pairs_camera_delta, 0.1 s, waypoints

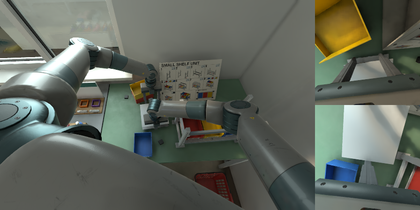R -10 141 862, 0 49 87, 99 -13 8, 0. L -38 -27 961, 2 62 79, 99 -13 8, 80. Base. Head 27 58. Camera 866, 0 -53 -85

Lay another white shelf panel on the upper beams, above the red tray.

R: position x=+0 y=-9 z=+0 rotation rx=+1.2 ry=-0.1 rz=+0.5 | L: position x=+2 y=+7 z=-5 rotation rx=-1.4 ry=+0.2 rz=+0.2 | base forward=+1 left=+0 turn_left=-0.1 | head pan=-0.5 tilt=-0.1
